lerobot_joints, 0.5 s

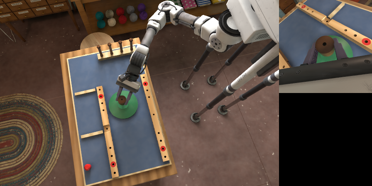R joints 65 71 -91 123 -114 45 8, 756 125 98, 52 63 -58, 77 -63 0, 40. Torso joints 636. Base. Camera 731 425 1062, -7 -31 -95, -97 22 0
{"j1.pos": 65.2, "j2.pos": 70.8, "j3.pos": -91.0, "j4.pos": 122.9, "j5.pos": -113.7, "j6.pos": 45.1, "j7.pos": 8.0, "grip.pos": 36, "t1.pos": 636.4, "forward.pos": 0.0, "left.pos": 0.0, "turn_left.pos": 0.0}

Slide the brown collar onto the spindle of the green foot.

{"j1.pos": 65.5, "j2.pos": 69.6, "j3.pos": -92.5, "j4.pos": 122.4, "j5.pos": -114.8, "j6.pos": 44.2, "j7.pos": 7.3, "grip.pos": 28, "t1.pos": 636.4, "forward.pos": 0.0, "left.pos": 0.0, "turn_left.pos": 0.0}
